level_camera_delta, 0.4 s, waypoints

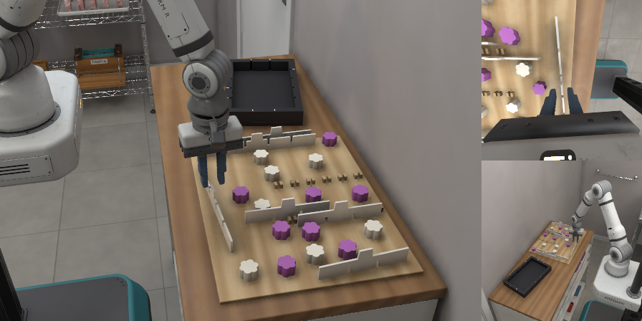R -60 643 857, 0 100 0, -96 0 -29, 22. Base. Camera 723, -1 57 82, 100 1 0

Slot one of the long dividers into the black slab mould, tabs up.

R500534501500501500500 B500500500
